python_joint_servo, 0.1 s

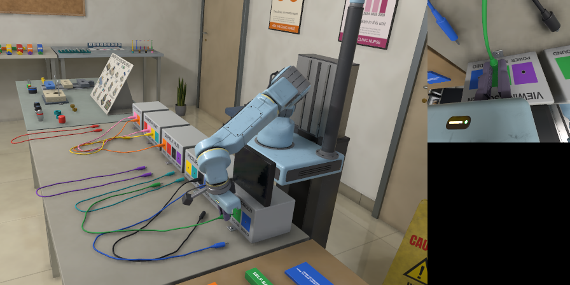R joints -56 65 -42 75 23 85 161, 523 362 58, -25 1 -97, 0 -100 -1, 11. Torso joints 558. Base. Camera 1020 1116 630, -48 -80 -37, -87 49 7
arm.servo_j([-0.985, 1.127, -0.726, 1.314, 0.403, 1.485, 2.808])
arm.gripper.move(0.011)
torso.move(0.558)
base.move(0.000, 0.000, 0.000)

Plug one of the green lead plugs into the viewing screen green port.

arm.servo_j([-0.987, 1.124, -0.726, 1.320, 0.405, 1.480, 2.808])
arm.gripper.move(0.000)
